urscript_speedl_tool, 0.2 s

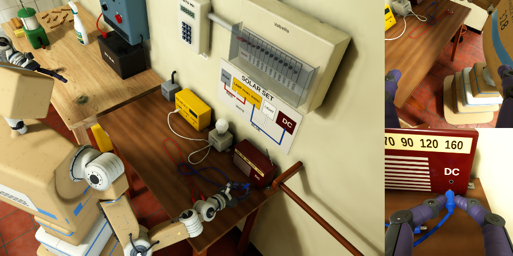R 223 1092 647, 75 29 60, 63 -1 -78, 5, tips 0 -9 145, 0 13 147. L -566 793 918, 71 59 -39, -39 -12 -91, 126, tips 0 75 146, 0 -74 147. Base. Camera 1140, 0 75 67, 100 0 0

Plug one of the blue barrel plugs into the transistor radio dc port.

speedl(in_tool([-0.031, 0.008, 0.048, 0.08, -0.01, 0.00]), a=5) # right
rq_move(255) # right
set_thumb([0.000, -0.031, 0.037]) # right
set_index([0.000, 0.036, 0.055]) # right
speedl(in_tool([0.000, -0.003, 0.001, 0.00, 0.00, 0.00]), a=5) # left
rq_move(0) # left
set_thumb([0.000, 0.000, 0.000]) # left
set_index([0.000, 0.000, 0.000]) # left
set_base([0.000, 0.000, 0.00])
